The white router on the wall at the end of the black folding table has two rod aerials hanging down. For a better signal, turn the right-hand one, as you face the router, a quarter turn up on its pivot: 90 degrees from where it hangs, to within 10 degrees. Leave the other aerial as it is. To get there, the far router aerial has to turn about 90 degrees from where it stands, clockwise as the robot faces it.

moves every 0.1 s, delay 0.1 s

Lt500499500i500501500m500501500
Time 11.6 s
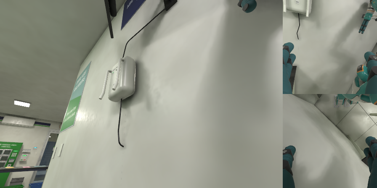C472 R561447273500600499400500500126t500425646i512574647m488574647e509425234 L412444279589507545546482413126t500575645i512426647m488426647e363510227

L503501503501499499500t500491500i500509500m500509500
L508502509502498498500t500488500i500512500m500512500
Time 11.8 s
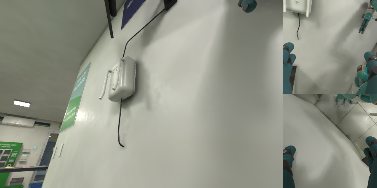C472 R561447273500600499400500500126t500425646i512574647m488574647e509425234 L413444279589506546546483413126t500573646i512428647m488428647e363510227

L512503513504497498500t500489500i500511500m500511500
L514504515505496498500t500491500i500511500m500511500
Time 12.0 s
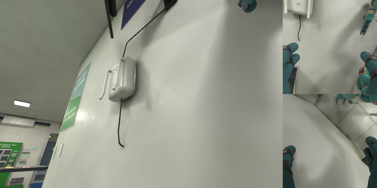C472 R561447273500600499400500500126t500425646i512574647m488574647e509425234 L415445282588504547547484413110t500564646i512437647m488437647e364512228

L516504518505495497500t500493500i500511500m500511500
L518505521505495496500t500494500i500511500m500511500
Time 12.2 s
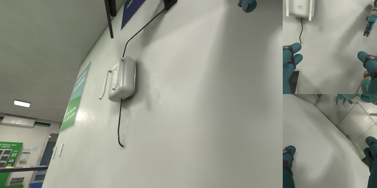C472 R561447273500600499400500500126t500425646i512574647m488574647e509425234 L419446286586500551550486415099t500559646i512443647m488443647e364515229

L521505524506494495500t500494500i500511500m500511500
L524505527507493495500t500494500i500511500m500511500
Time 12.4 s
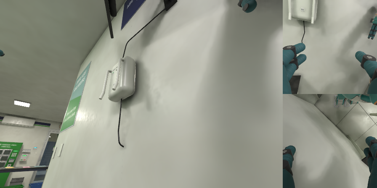C472 R561447273500600499400500500126t500425646i512574647m488574647e509425234 L423446291584495554553488416089t500556646i512450647m488450647e366517230

L527506530508492494500t500493500i500511500m500511500
L529506533509491494500t500492500i500512500m500512500
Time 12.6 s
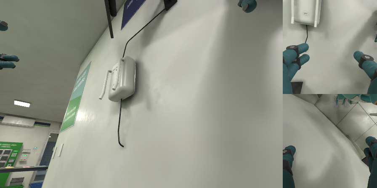C472 R561447273500600499400500500126t500425646i512574647m488574647e509425234 L429447298580488558557491419079t500552646i512456647m488456647e367520232

L531505535510491494500t500491500i500512500m500512500
L532505538510491493500t500491500i500505500m500505500
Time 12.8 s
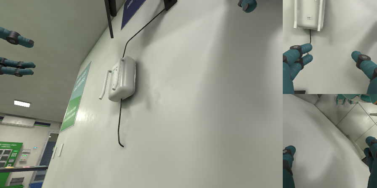C472 R561447273500600499400500500126t500425646i512574647m488574647e509425234 L436448305576480562562494422067t500547646i512463647m488463647e368522234

L532505538510490493500t500491500i500505500m500505500
L531504536510491493500t500491500e513505526
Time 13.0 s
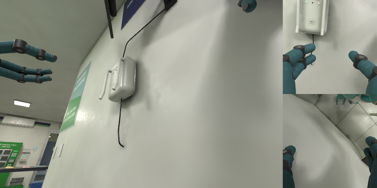C472 R561447273500600499400500500126t500425646i512574647m488574647e509425234 L443449314570472565567496426059t500542646i512465647m488465647e369521238

L530502535510491494500t500499499e535527545
L530501537510491494500t500490498i500510498m500510498e553539554
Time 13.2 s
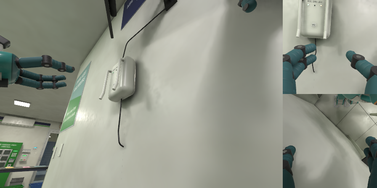C472 R561447273500600499400500500126t500425646i512574647m488574647e509425234 L449449321565463567571498430054t500538646i512467647m488467647e376526247

L529499537509491494500t500495500i500501500m500501500
L527498535508492494500t500490499i500506499m500506499
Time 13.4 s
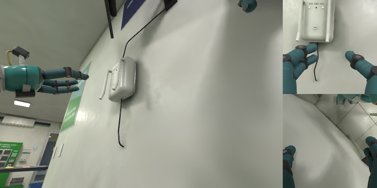C472 R561447273500600499400500500126t500425646i512574647m488574647e509425234 L455448329559456568576500434044t500534645i512472646m488472646e388534257

L523496530507492495500t500499501i500496501m500496501
L520496527506493495500t500501500i500497500m500497500
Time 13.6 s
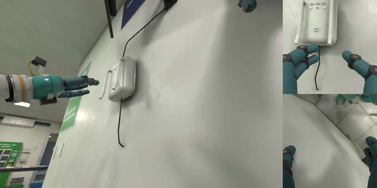C472 R561447273500600499400500500126t500425646i512574647m488574647e509425234 L460447335553449568579500439041t500530645i512472646m488472646e400538264

L517496524506494496500
L515495521505495497500
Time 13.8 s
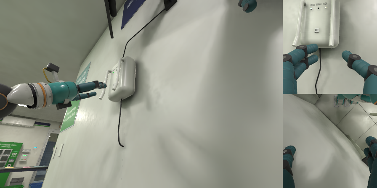C472 R561447273500600499400500500126t500425646i512574647m488574647e509425234 L464446341548445568582500442046t500532645i512469647m488469647e409540269

L512494518504496497500e536505513
L511494515504496497500e538505511
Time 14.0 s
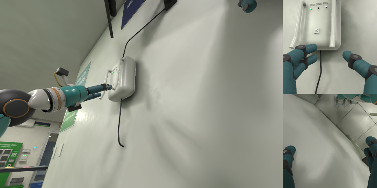C472 R561447273500600499400500500126t500425646i512574647m488574647e509425234 L467444345545441567583500445047t500533645i512468646m488468646e416541272

L509496511503497498500e530504507
L504498506
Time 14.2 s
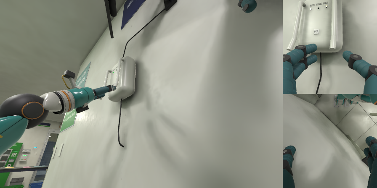C472 R561447273500600499400500500126t500425646i512574647m488574647e509425234 L469443347542439567585500447048t500533645i512468646m488468646e423542273

hold
hold
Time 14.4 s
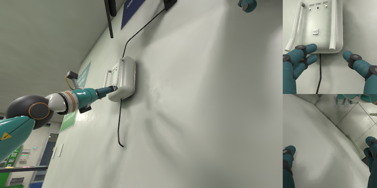C472 R561447273500600499400500500126t500425646i512574647m488574647e509425234 L469443348542439567585500447048t500533645i512468646m488468646e423542273

hold
L500500500
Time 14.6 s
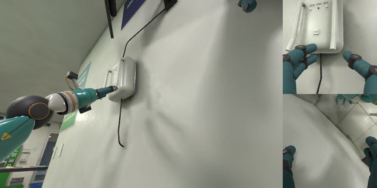C472 R561447273500600499400500500126t500425646i512574647m488574647e509425234 L469443348542439567585500447048t500533645i512468646m488468646e423542273

L500499500t500497500i500503500m500503500
L502495502t500495500i500505500m500505500
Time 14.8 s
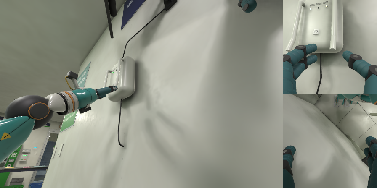C472 R561447273500600499400500500126t500425646i512574647m488574647e509425234 L469443348542439567585500447047t500533645i512469646m488469646e423542274

L506490504
L509487505t500495500i500505500m500505500
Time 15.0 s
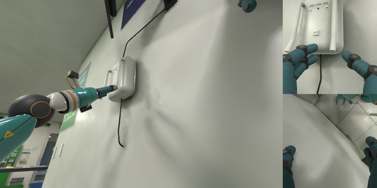C472 R561447273500600499400500500126t500425646i512574647m488574647e509425234 L470441349542439567585500447040t500529645i512472646m488472646e425540275

L509486506500501500500t500495500i500505500m500505500
L508487507t500495500i500505500m500505500
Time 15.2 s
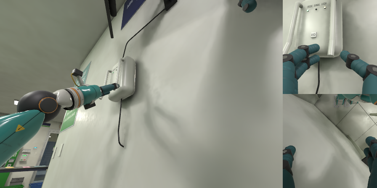C472 R561447273500600499400500500126t500425646i512574647m488574647e509425234 L472438350542439567584500446035t500527645i512475646m488475646e426538277

L507489507t500495500i500505500m500505500
L506491506t500495500i500505500m500505500
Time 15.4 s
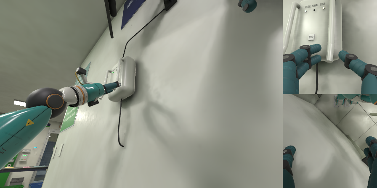C472 R561447273500600499400500500126t500425646i512574647m488574647e509425234 L474435351543439567584500446029t500524645i512477646m488477646e428535279

L504493505t500496500i500504500m500504500
L503495504t500496500i500505500m500505500
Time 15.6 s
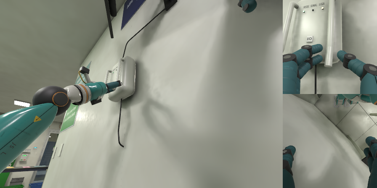C472 R561447273500600499400500500126t500425646i512574647m488574647e509425234 L475434352543439567584500446024t500521645i512480646m488480646e429534280

L502497503t500496500i500505500m500505500
L501498502t500496500
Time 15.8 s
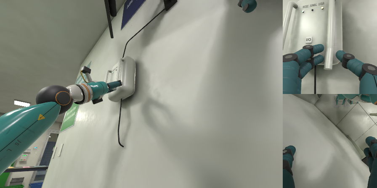C472 R561447273500600499400500500126t500425646i512574647m488574647e509425234 L475433353543439567584500446019t500519645i512483646m488483646e429533281

Lt500496500i500505500m500505500
Lt500496500i500505500m500505500
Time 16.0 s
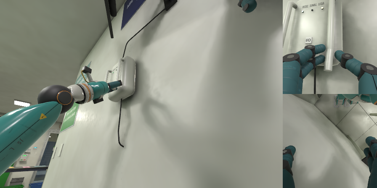C472 R561447273500600499400500500126t500425646i512574647m488574647e509425234 L475433353543439567584500446014t500516645i512485646m488485646e430533281

L500500500t500496500
Lt500496500i500499500m500505500
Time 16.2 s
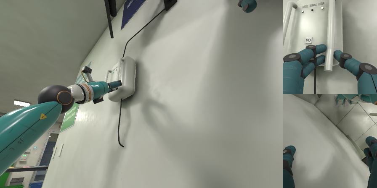C472 R561447273500600499400500500126t500425646i512574647m488574647e509425234 L475433353543439567584500446010t500514645i512486647m488488646e430533281

Lt500501500m500505500
Lt500501500m500505500
